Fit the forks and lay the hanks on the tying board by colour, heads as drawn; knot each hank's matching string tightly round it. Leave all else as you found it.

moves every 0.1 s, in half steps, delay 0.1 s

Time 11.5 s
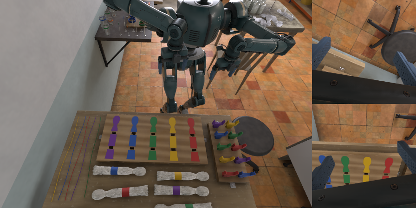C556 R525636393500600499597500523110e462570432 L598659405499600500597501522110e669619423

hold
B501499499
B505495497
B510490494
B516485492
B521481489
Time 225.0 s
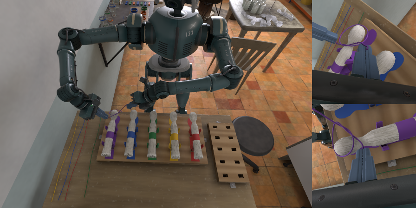C556 R444668344547588498490503401000e403610418 L469663358425566505565570530000e584619366

hold
hold
hold
hold
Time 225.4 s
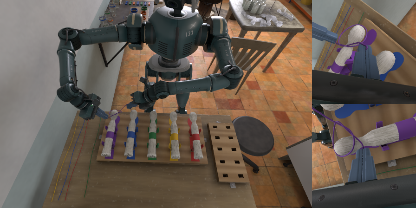C556 R444668344547588498490503401000e403610418 L469663358426567505565570530000e584619366

hold
hold
hold
hold
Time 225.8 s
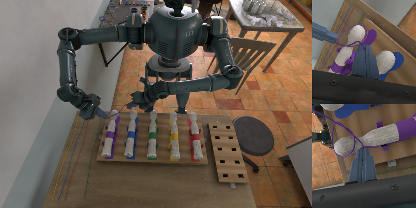C556 R444668344547588498490503401000e403610418 L469663358426567505565570530000e584619366

hold
hold
hold
hold
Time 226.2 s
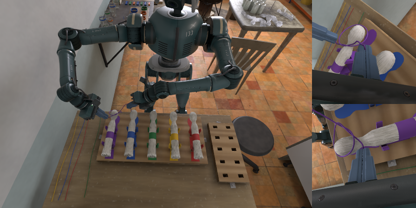C556 R444668344547588498490503401000e403610418 L469663358426567505565570530000e584619366

hold
hold
hold
hold
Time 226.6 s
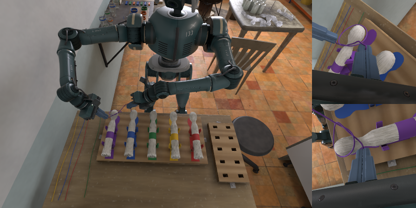C556 R444668344547588498490503401000e403610418 L469663358425566505565570530000e584619366

hold
hold
hold
hold
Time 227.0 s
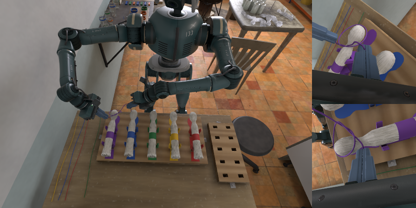C556 R444668344547588498490503401000e403610418 L469663358425566505565570530000e584619366

hold
hold
hold
hold
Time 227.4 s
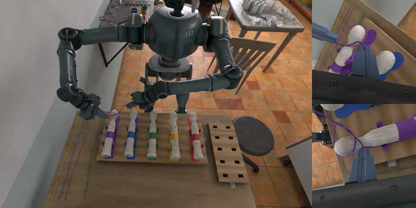C556 R444668344547588498490503401000e403610418 L469663358426567505565570530000e584619366

hold
hold
hold
hold
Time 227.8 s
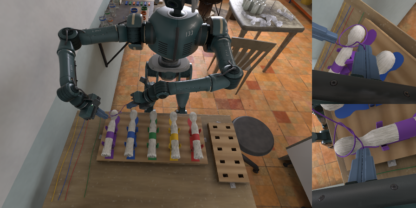C556 R444668344547588498490503401000e403610418 L469663358426567505565570530000e584619366

hold
hold
hold
hold
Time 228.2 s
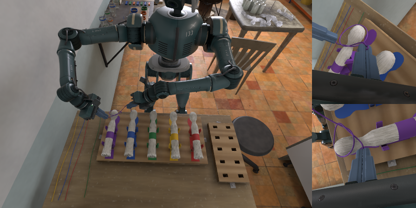C556 R444668344547588498490503401000e403610418 L469663358425566505565570530000e584619366

hold
hold
hold
hold
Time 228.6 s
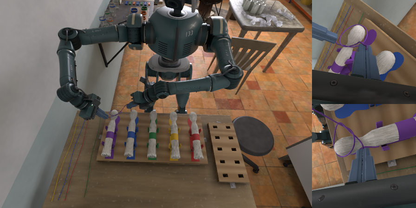C556 R444668344547588498490503401000e403610418 L469663358425566505565570530000e584619366

hold
hold
hold
hold
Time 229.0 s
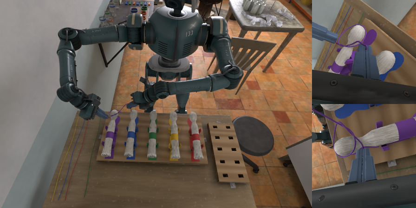C556 R444668344547588498490503401000e403610418 L469663358425566505565570530000e584619366

hold
hold
hold
hold
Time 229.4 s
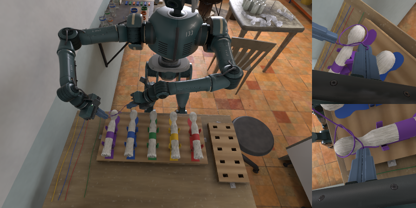C556 R444668344547588498490503401000e403610418 L469663358425566505565570530000e584619366

hold
hold
hold
hold
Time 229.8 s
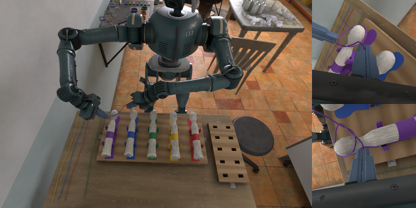C556 R444668344547588498490503401000e403610418 L469663358426567505565570530000e584619366

hold
hold
hold
hold
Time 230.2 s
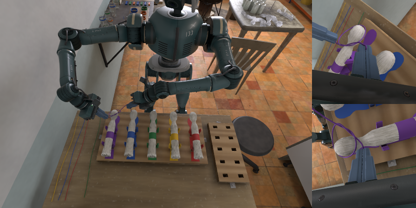C556 R444668344547588498490503401000e403610418 L469663358425567505565570530000e584619366

hold
hold
hold
hold
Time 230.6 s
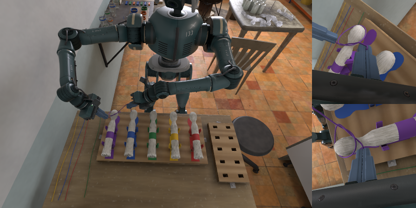C556 R444668344547588498490503401000e403610418 L469663358426567505565570530000e584619366

hold
hold
hold
hold
